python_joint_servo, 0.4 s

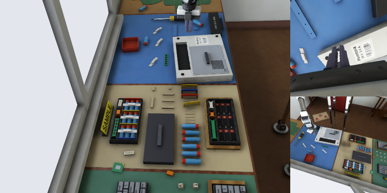R joints 59 99 -108 95 -81 71 -49, 758 -136 831, 0 0 -100, -99 15 0, 8. Torso joints 638. Base. Camera 813 1228 1679, 11 -71 -69, -99 -7 -8
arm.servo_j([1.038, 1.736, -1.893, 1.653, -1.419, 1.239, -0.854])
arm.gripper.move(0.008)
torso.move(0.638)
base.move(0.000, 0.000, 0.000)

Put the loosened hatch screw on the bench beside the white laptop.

arm.servo_j([0.968, 1.727, -1.928, 1.449, -1.360, 1.240, -0.224])
arm.gripper.move(0.000)
